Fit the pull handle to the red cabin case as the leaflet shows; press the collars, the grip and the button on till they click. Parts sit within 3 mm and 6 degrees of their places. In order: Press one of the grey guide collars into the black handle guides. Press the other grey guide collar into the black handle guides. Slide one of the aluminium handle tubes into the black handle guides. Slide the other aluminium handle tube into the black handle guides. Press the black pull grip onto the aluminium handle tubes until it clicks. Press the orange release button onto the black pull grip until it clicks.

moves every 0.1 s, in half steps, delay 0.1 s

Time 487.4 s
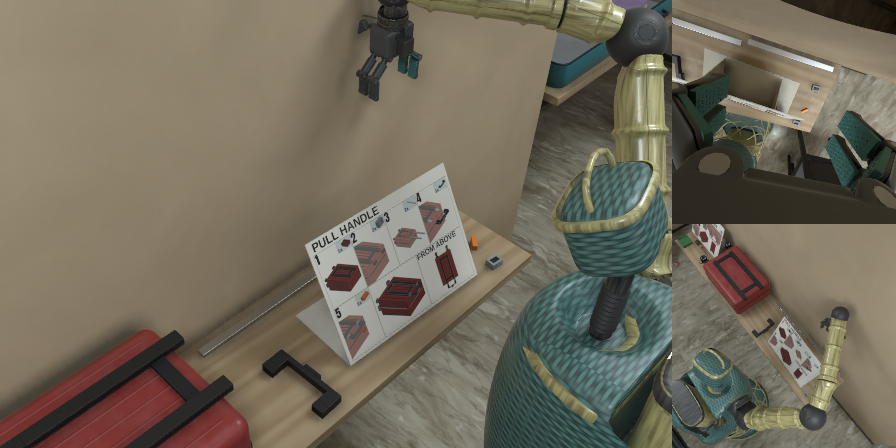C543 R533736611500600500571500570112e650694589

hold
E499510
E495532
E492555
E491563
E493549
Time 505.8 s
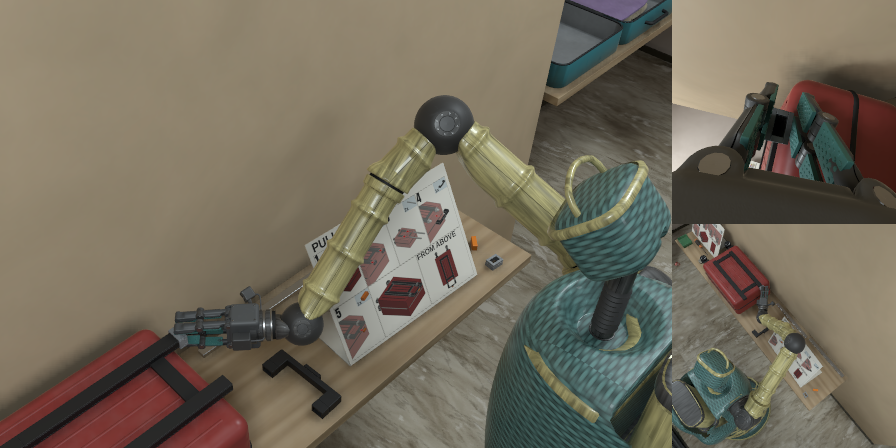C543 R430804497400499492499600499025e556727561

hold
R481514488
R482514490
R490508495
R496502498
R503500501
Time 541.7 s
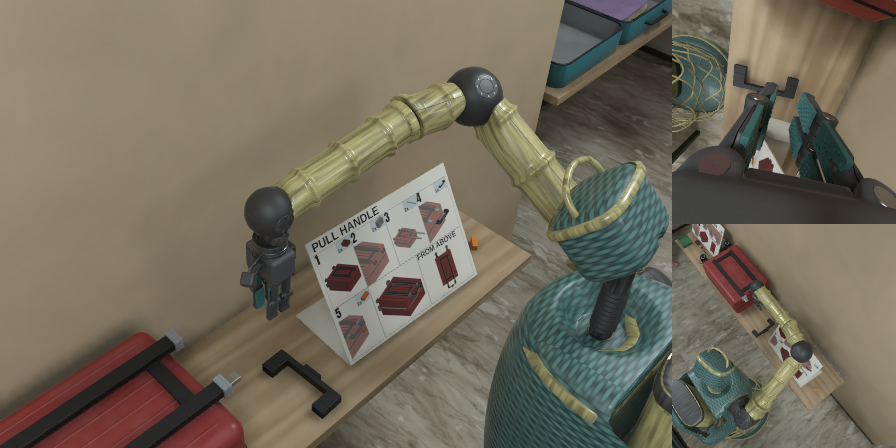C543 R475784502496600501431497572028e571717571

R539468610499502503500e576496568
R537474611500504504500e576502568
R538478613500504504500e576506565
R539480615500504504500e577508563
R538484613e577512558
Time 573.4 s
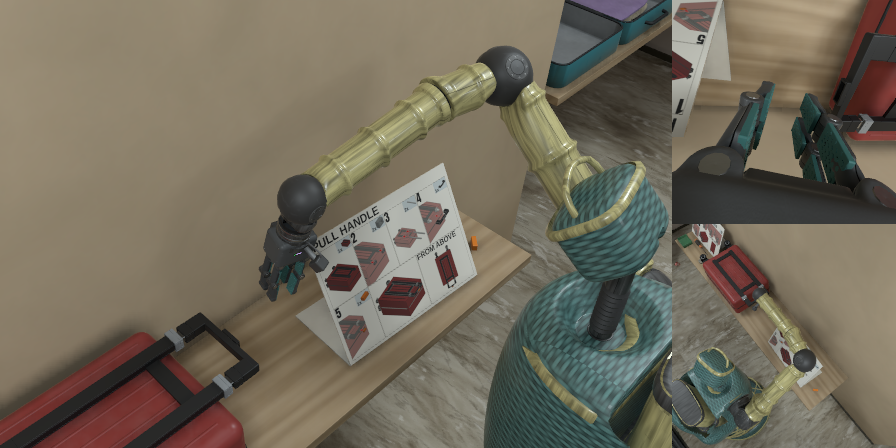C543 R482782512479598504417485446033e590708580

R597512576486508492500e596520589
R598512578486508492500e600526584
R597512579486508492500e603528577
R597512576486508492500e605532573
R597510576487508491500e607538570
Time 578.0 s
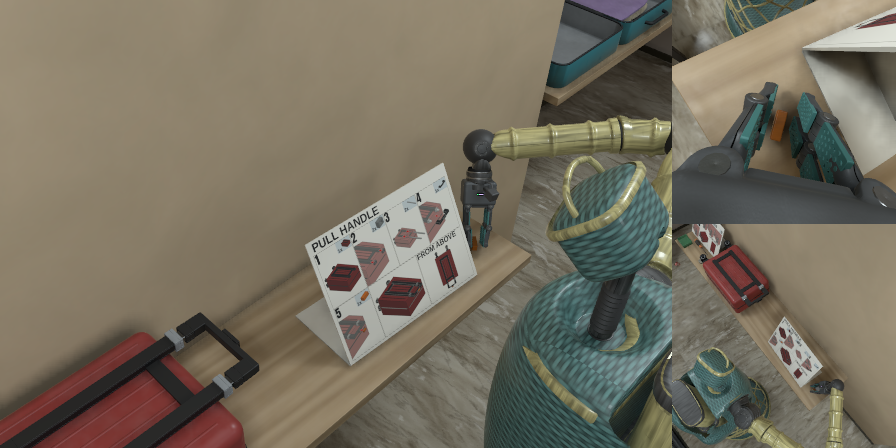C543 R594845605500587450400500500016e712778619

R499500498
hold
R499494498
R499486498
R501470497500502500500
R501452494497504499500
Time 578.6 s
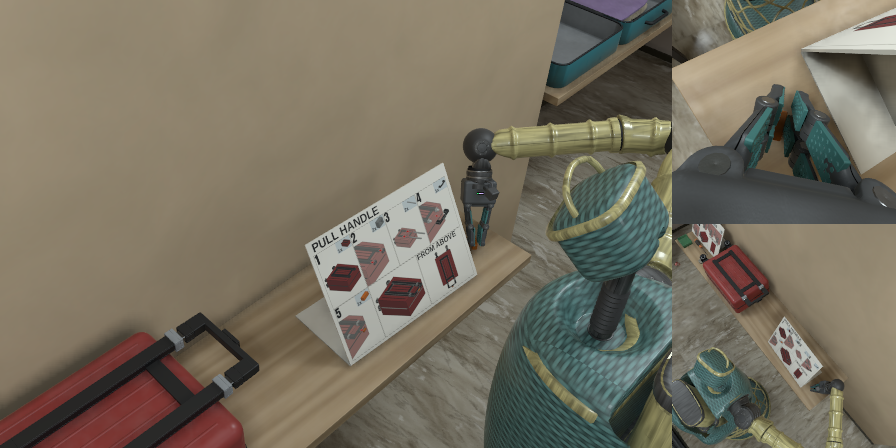C543 R594843605500587450400500500012e712778619

R503432489496504500500
R502416485494506501500
R503398479493508500500
R504390476491508501500e514492491
R502388473489510502500
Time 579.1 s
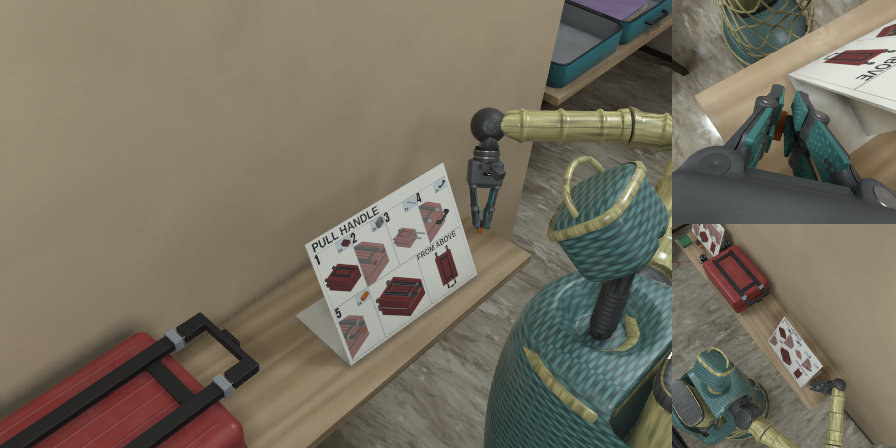C543 R595824602497585447400499505012e716775617

R498392471488514500500
R485404465490520499500
R468420456492526498500
R448442447491534496500
R432460441491542496500
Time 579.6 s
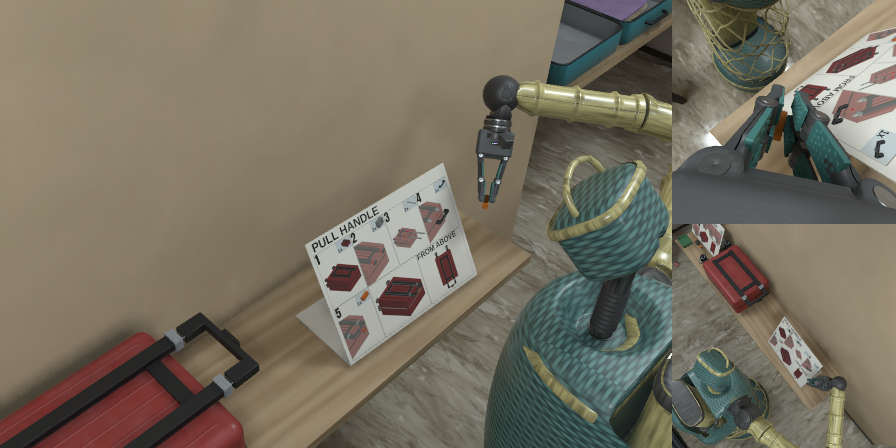C543 R591796591486580442403500524012e716769615

R416476434491548496500
R406488429491552496500
R399494426486554497500e458466512
R399494426483556499500e454464510
R399494426480554498500e450456510
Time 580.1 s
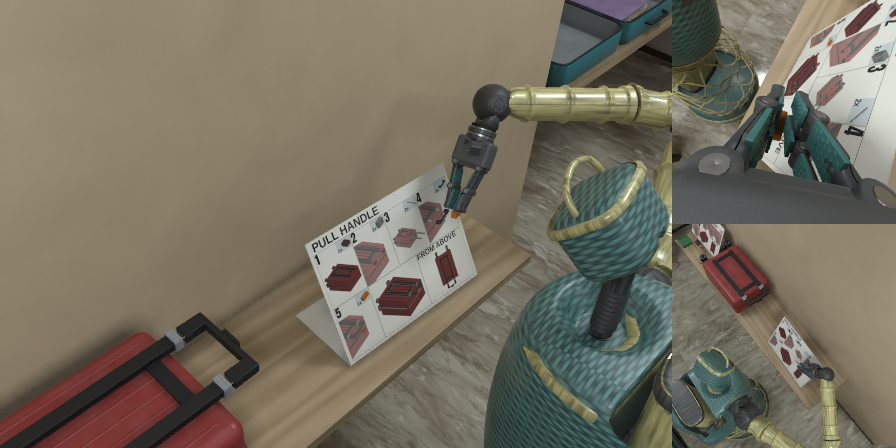C543 R570791575466577445420508560012e708760618

R401494425477554500500
R399494426475552502500
R401494425472550501500
R399494426469548503500
R403494428467546504500e411400475
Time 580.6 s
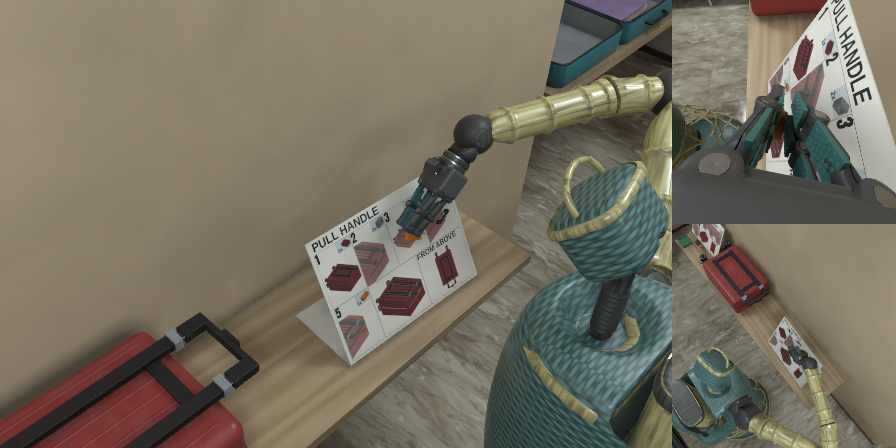C543 R543789556442566452457525587012e691744619

R417494436469538503500e415400466
R428496446472532504500e419400457
R434496452474528504500
R436496450474526504500
R436496450473526503500
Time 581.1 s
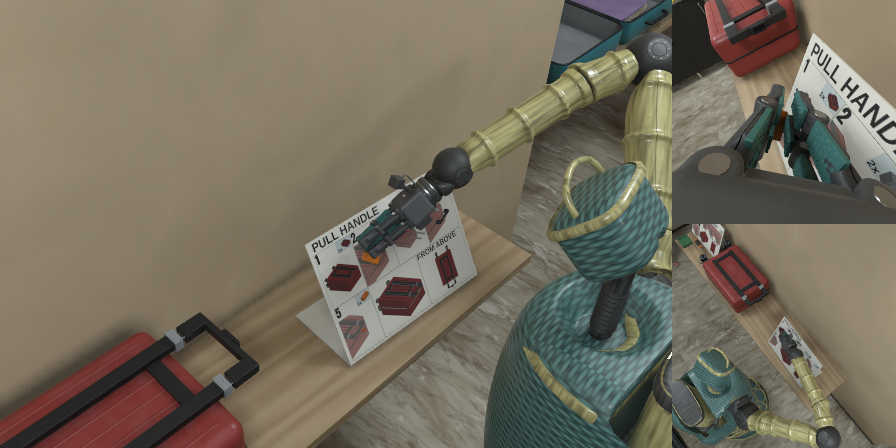C543 R520787539425551459488550586012e663710604

R433498450472526504500e397402411
R421496446465528505500
R409496437458532508500
R402496430454530510500
R402498430453528511500
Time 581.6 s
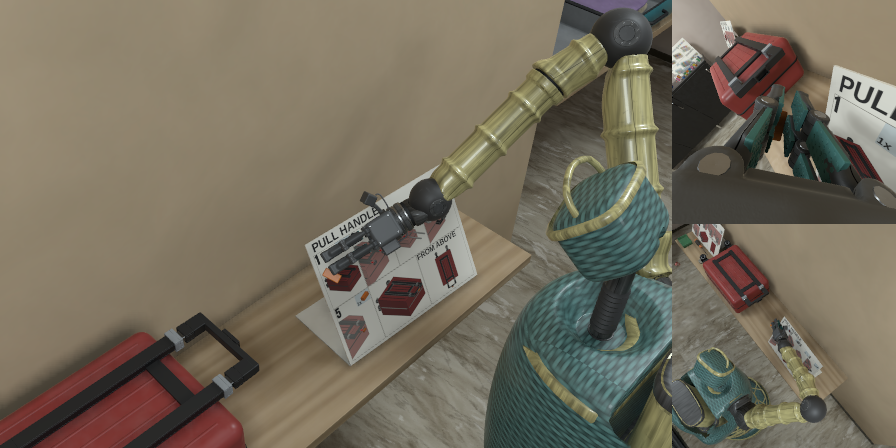C543 R501786525414538465503572569012e638693587

R406506436448526511500
R410518443448522511500
R415536452451516512500e364590528
R423548463454512513500e372614540
R434558473458510512500e388622544
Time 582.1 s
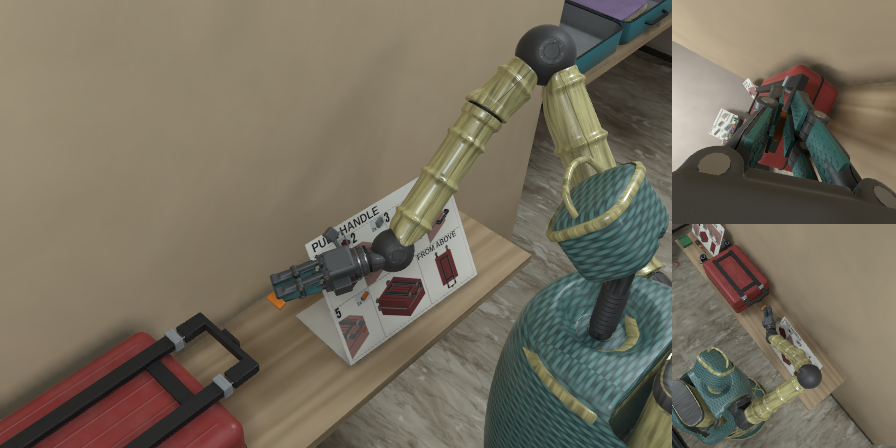C543 R476789509405515473507596529012e602703583

R444560478466506510500
R459550483475504506500
R470538486485502502500
R481524488492500503500
R489514490
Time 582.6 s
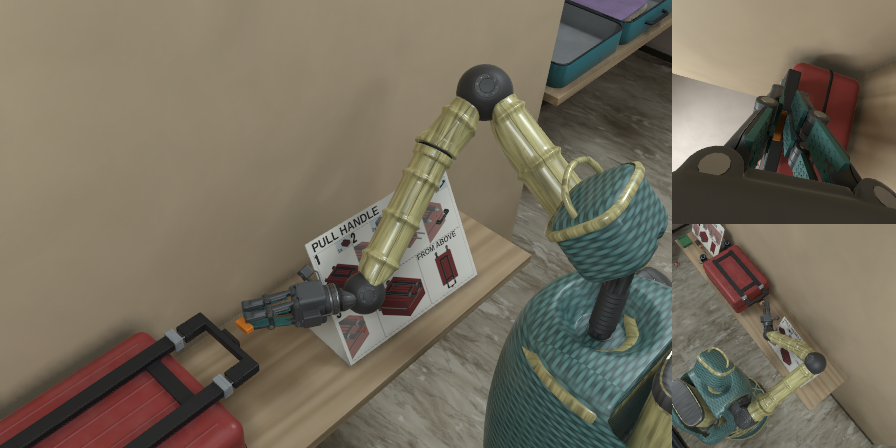C543 R462803503403501476501600500012e579731591

R495506496
hold
hold
hold
hold
R500500496504498495500
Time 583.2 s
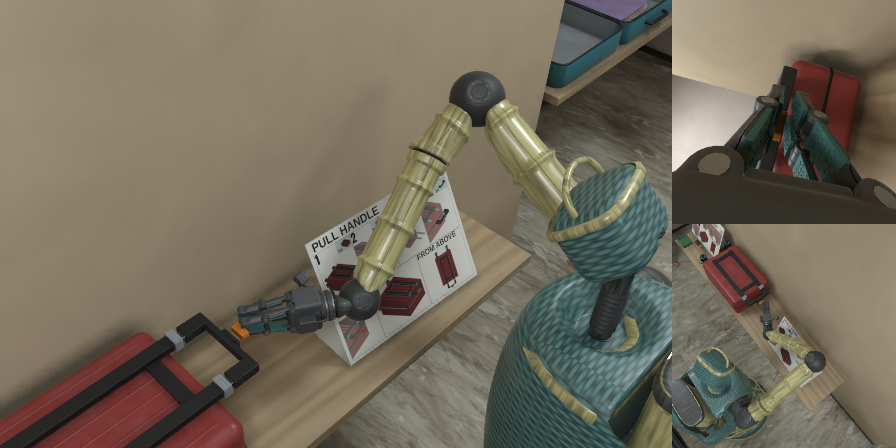C543 R461804503403500475500600500012e578732591

R497500492507496493500
R496498490509496492500
R496498493509496492500
R494498494
R493498493
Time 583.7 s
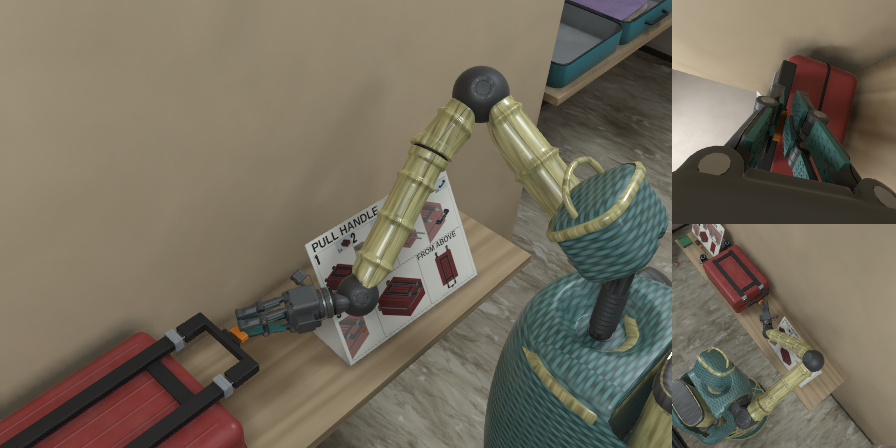C543 R460804501404508473506600507012e579725587

R493500493
R494498494
R496496498
R496496500
R494496499
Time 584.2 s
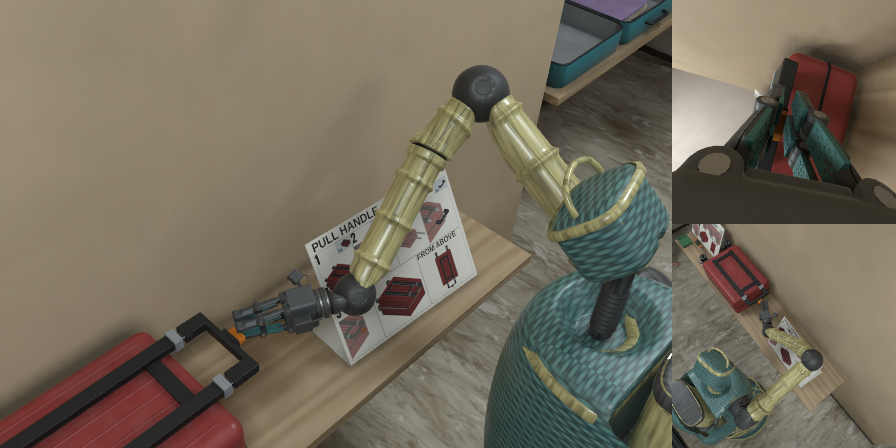C543 R459804500404508472507600507012e578725586

R494496499
R494500499496502505500
R497502499491504508500
hold
R498500501497502502500
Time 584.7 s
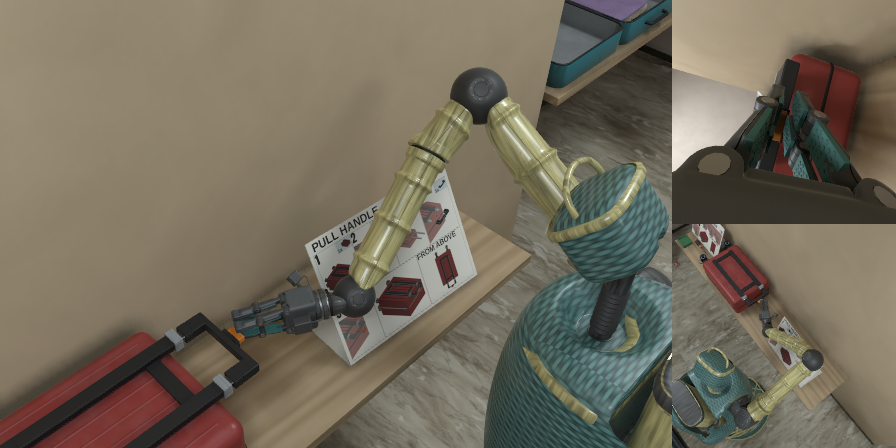C543 R459804500404504473503600503012e577729588

hold
hold
R495502496497504502500
R492504491494504506500
R489504490
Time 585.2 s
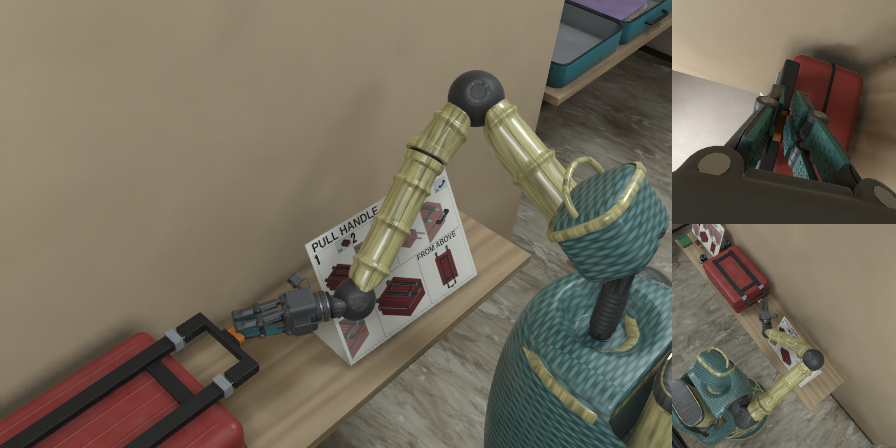C543 R459804500403503474502600502012e576730588

R491502494
R487504494
R482506490
R479508489
R478508488
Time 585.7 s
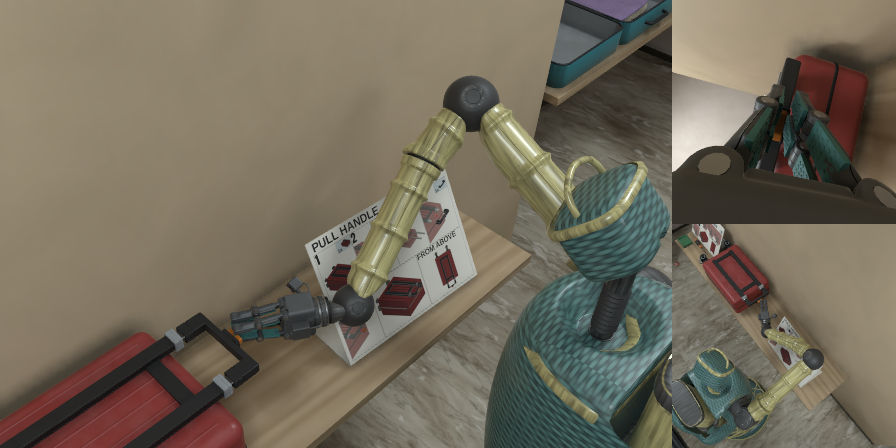C543 R458804499403500474500600500012e573733588

R477508486
hold
hold
hold
R490508492
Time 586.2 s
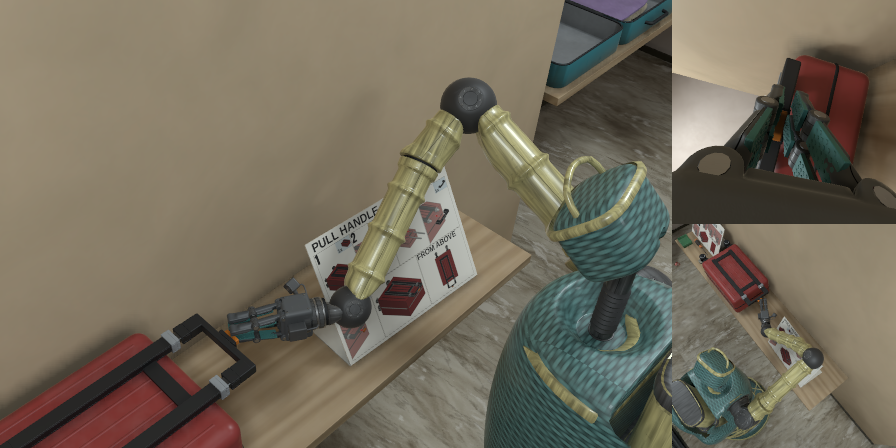C543 R456804498403499475499600500012e572734587

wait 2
R491504494
R496500498
R501498502
R507500503
R507500503
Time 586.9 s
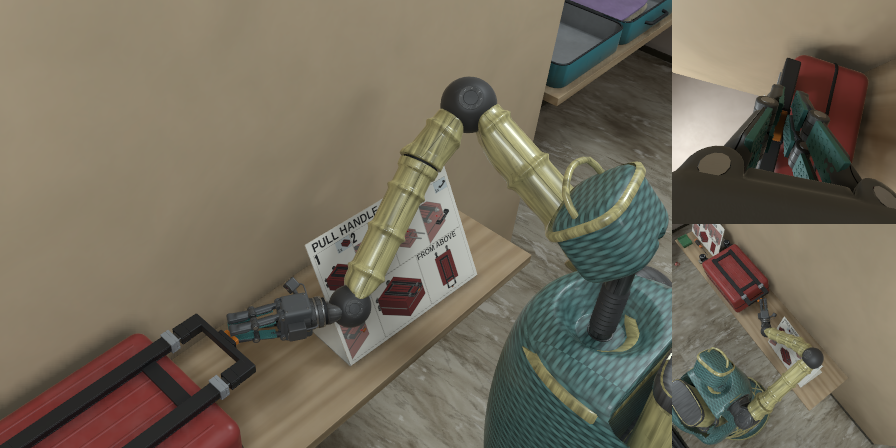C543 R456804498403500475500600500012e573733587

hold
R508500505
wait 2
R504500502
R500500500500500500521
hold
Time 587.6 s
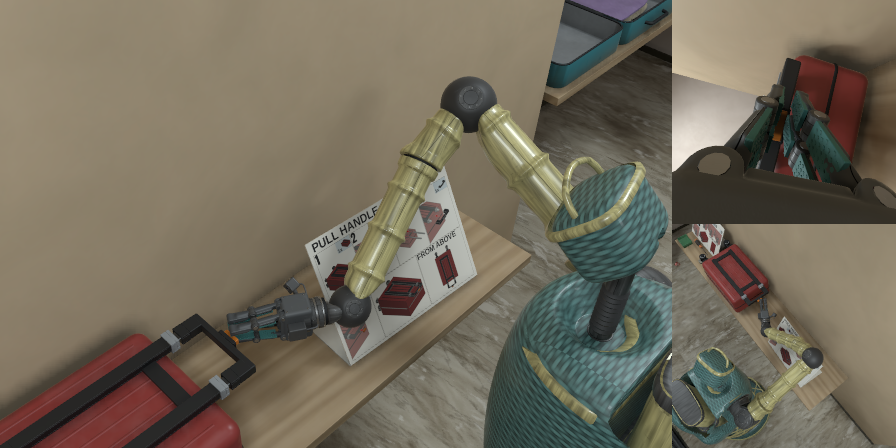C543 R456804498403500475500600500013e573733587

hold
hold
hold
R506500501
R511498503500500500524
R520490506
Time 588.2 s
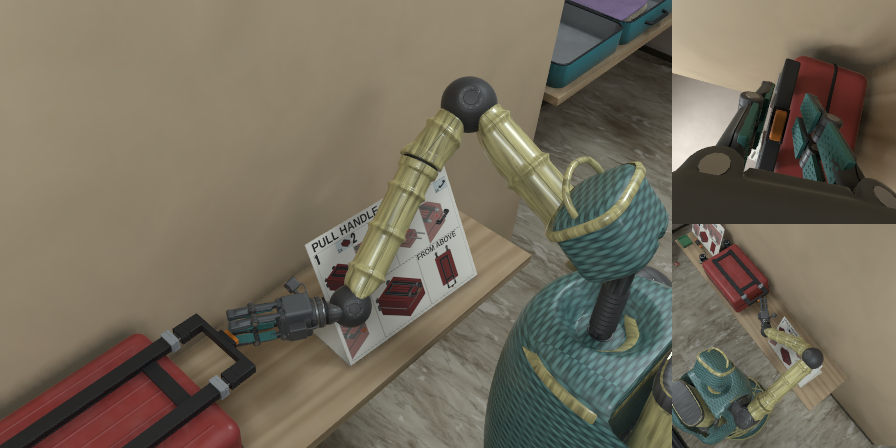C543 R457804498403500475500600500033e573733587

R530480510500500500540
R537464514500500500529e541460509
R542448518500500500535e556450510
R542428521
R539420521
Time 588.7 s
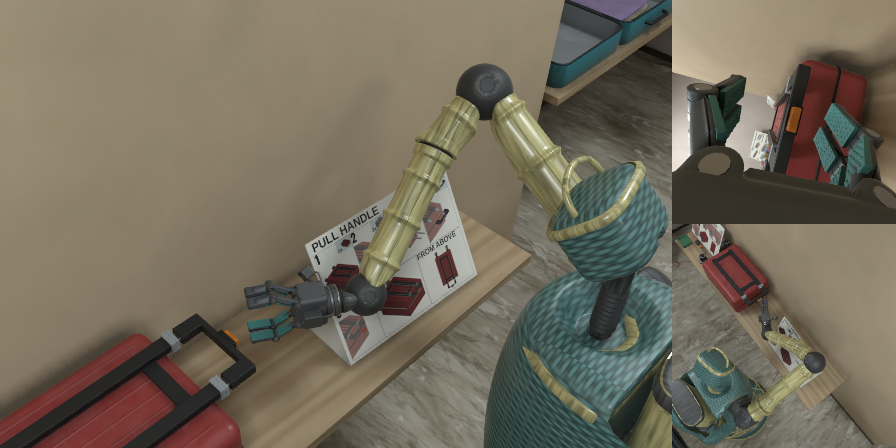C543 R465797502403500475500600500095e582725590

R531422519
R526434515
R516452511
R511470507
R504486502
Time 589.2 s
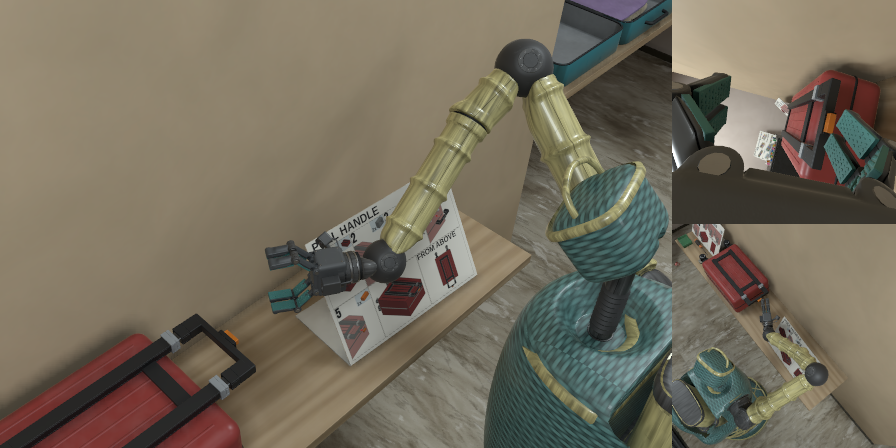C543 R473778506403500475500600500110e601712592

hold
hold
hold
R500500500
hold
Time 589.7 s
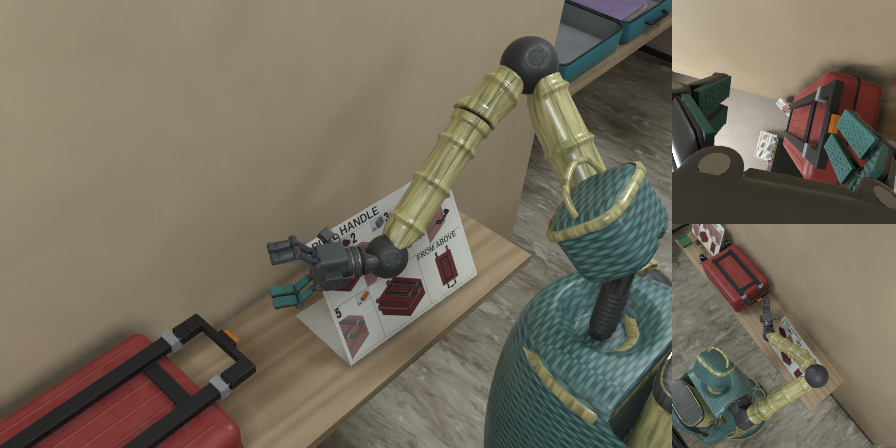C543 R474777507403500475500600500110e601712592

hold
hold
hold
hold
hold
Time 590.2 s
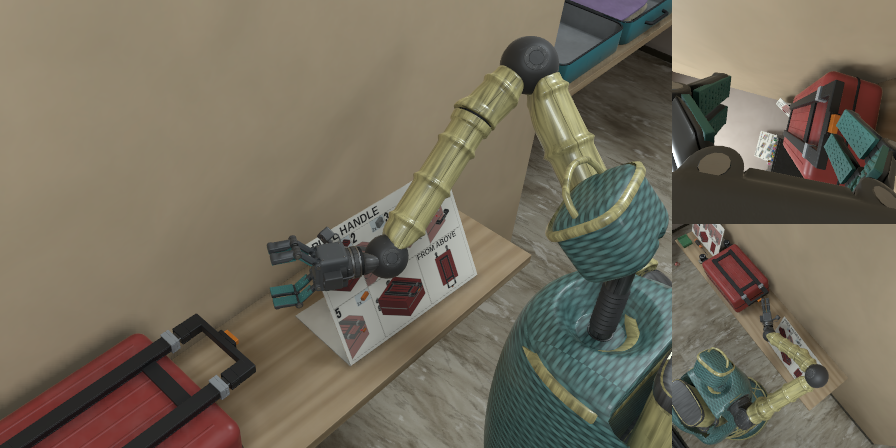C543 R474777507403500475500600500110e601712592

done
